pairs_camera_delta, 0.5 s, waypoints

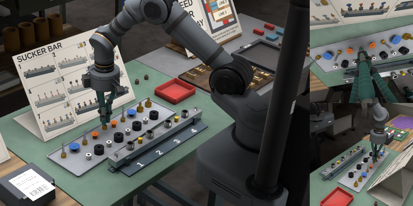R -171 57 1757, -5 85 53, 16 -52 84, 6. Camera 1046, 5 -85 -53

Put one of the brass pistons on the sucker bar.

position x=+61 y=-45 z=-61 rotation rx=+0.1 ry=+0.0 rz=+0.3 grip=-6
